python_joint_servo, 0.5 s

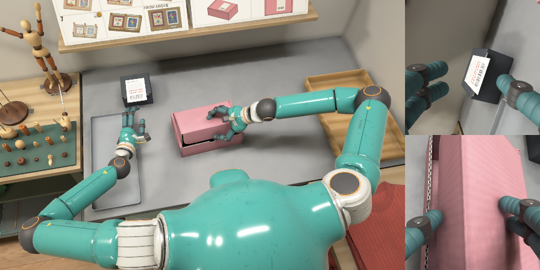R joints 79 59 -89 114 62 -25 73, 460 -30 894, 31 64 -70, 89 6 45, 59, tips 0 -38 145, 12 34 146, -12 42 147. L joints 29 66 -49 114 -37 -31 122, 542 235 916, 93 -33 -17, -27 -27 -92, 48, tips 0 33 145, 12 -32 147, -12 -32 147. Torso joints 484. Base. Camera -192 150 1944, 51 -11 -85, -20 -98 1
right.servo_j([1.387, 1.033, -1.553, 1.986, 1.078, -0.433, 1.268])
right.gripper.move(0.059)
right.move_thumb(0.000, -0.038, 0.145)
right.move_index(0.012, 0.034, 0.146)
right.move_middle(-0.012, 0.042, 0.147)
left.servo_j([0.501, 1.144, -0.863, 1.986, -0.648, -0.536, 2.122])
left.gripper.move(0.048)
left.move_thumb(0.000, 0.033, 0.145)
left.move_index(0.012, -0.032, 0.147)
left.move_middle(-0.012, -0.032, 0.147)
torso.move(0.484)
base.move(0.000, 0.000, 0.000)

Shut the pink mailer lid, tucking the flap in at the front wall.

right.servo_j([1.390, 1.032, -1.553, 1.987, 1.084, -0.437, 1.270])
right.gripper.move(0.045)
right.move_thumb(0.000, -0.036, 0.145)
right.move_index(0.012, 0.033, 0.146)
right.move_middle(-0.012, 0.031, 0.146)
left.servo_j([0.696, 1.124, -0.999, 1.751, -0.677, -0.416, 1.927])
left.move_index(0.012, -0.032, 0.146)
left.move_middle(-0.012, -0.031, 0.147)
